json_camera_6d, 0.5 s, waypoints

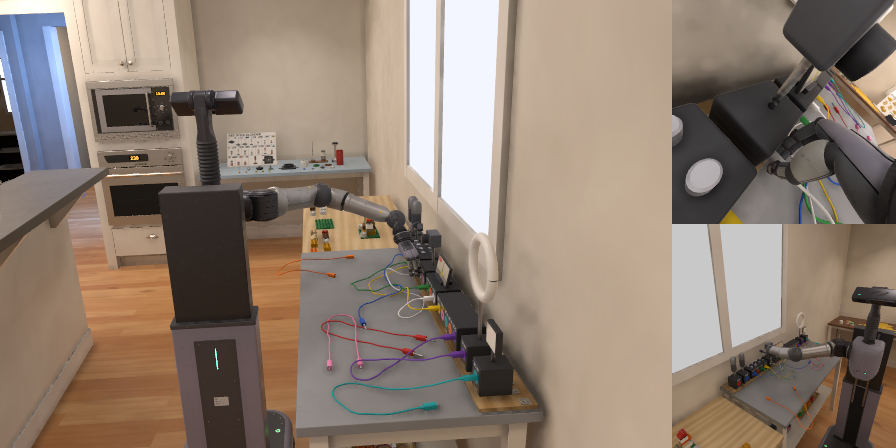R 285 170 1897, 23 92 31, 17 28 -94, 11, tips 11 28 105, 16 52 106, 4 51 106, -11 45 102. Base. Camera 1582, -4 -96 -29
{"arm": {"position": [0.285, 0.170, 1.897], "rotation": [0.958, -0.272, 0.091, 0.169, 0.280, -0.945], "gripper": 0.011, "thumb": [0.011, 0.028, 0.105], "index": [0.016, 0.052, 0.106], "middle": [0.004, 0.051, 0.106], "ring": [-0.011, 0.045, 0.102]}, "base": [0.000, 0.000, 0.000]}

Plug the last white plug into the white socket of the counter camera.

{"arm": {"position": [0.269, 0.159, 1.893], "rotation": [0.959, -0.270, 0.090, 0.168, 0.283, -0.944], "gripper": 0.024, "thumb": [0.012, 0.020, 0.104], "index": [0.017, 0.057, 0.105], "middle": [0.004, 0.056, 0.105], "ring": [-0.011, 0.057, 0.102]}, "base": [0.000, 0.000, 0.000]}
